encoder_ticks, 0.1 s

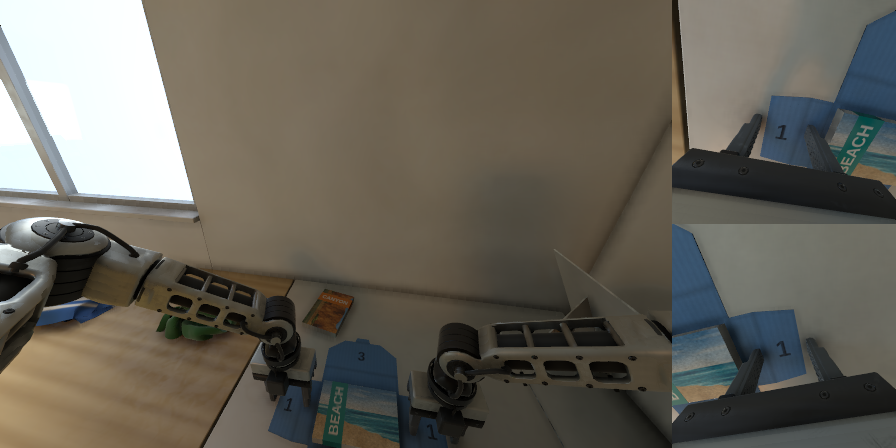R joints 89 28 -120 102 -97 59 73, 399 -108 13, 0 2 -100, 3 -100 -2, 60. L joints 93 38 -125 105 -97 56 70, 401 170 13, 0 -3 -100, 3 -100 3, 60. Torso joints 426. Base. Camera 130 19 533, 89 18 -41, 20 -98 0
3066,2371,678,3208,946,2719,2884,60,3103,2481,625,3243,948,2681,2846,60,426,0,0,2048

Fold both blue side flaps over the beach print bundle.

3063,2371,678,3205,946,2713,2880,60,3101,2477,626,3241,949,2680,2845,60,425,0,0,2048
